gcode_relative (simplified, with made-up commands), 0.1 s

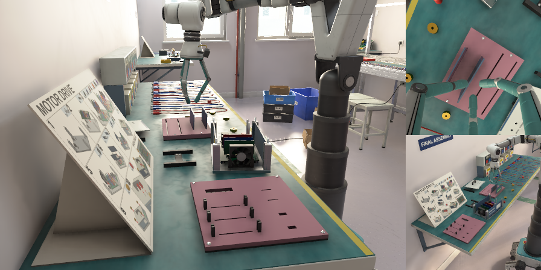R 462 -192 115, 4 0 -100, 99 -15 4, 24, tips 0 -18 199, 16 10 199, -16 9 199. Base. Camera 745 906 361, -27 -91 -32, -96 29 -1

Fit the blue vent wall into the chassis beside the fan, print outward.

G91 G1 X-0.1 Y-0.4 Z-0.5
